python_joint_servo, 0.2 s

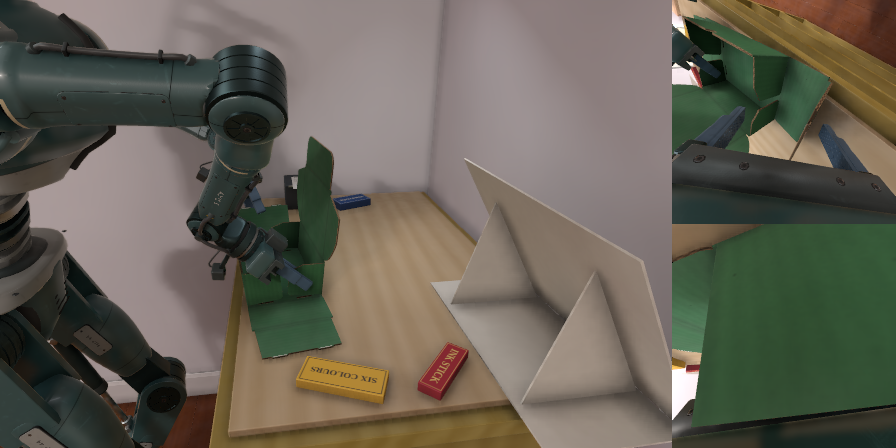R joints 90 9 -139 112 -157 75 -42, 448 -72 828, 74 -3 -68, 4 100 0, 2. L joints 38 72 -66 118 82 -37 43, 394 200 863, 28 -58 -77, -2 80 -61, 104. Torso joints 422. Base. Camera 321 -760 1237, 24 89 -39, 96 -27 0
right.servo_j([1.575, 0.162, -2.423, 1.957, -2.734, 1.318, -0.739])
right.gripper.move(0.002)
left.servo_j([0.663, 1.249, -1.159, 2.064, 1.428, -0.647, 0.745])
left.gripper.move(0.104)
torso.move(0.422)
base.move(0.000, 0.000, 0.000)

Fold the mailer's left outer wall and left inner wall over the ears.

right.servo_j([1.543, 0.154, -2.441, 1.936, -2.782, 1.332, -0.707])
right.gripper.move(0.000)
left.servo_j([0.668, 1.245, -1.158, 2.060, 1.429, -0.655, 0.748])
torso.move(0.421)
